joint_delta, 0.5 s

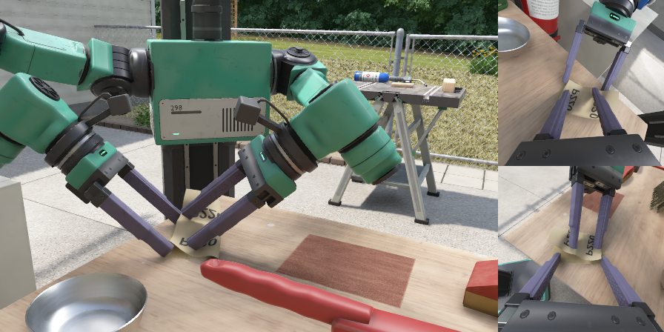R joints -49 117 30 100 -23 44 -81, 483 -133 895, 20 69 -69, 96 -28 0, 80. L joints 70 6 -49 43 -84 90 -51, 501 -101 907, -24 -72 -65, -94 0 35, 44. Torso joints 638. Camera 1002 -173 1143, -92 26 -30, 27 96 2

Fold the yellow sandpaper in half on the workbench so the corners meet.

R498502499500499497500500 L453598497731441400578500
